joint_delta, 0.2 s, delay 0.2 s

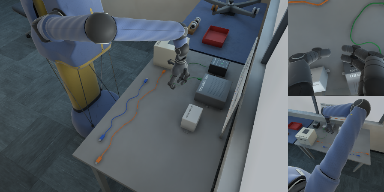R joints 112 11 -116 92 -67 19 93, 795 56 85, 2 0 -100, 22 97 0, 27, tips 0 -26 159, 15 24 160, -15 25 160. Torso joints 579. Base. Camera 1152 -809 976, -39 55 -73, 82 57 -1

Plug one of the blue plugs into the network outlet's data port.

R511620495614488461629501t500500500i500500500m500500500 B500500500
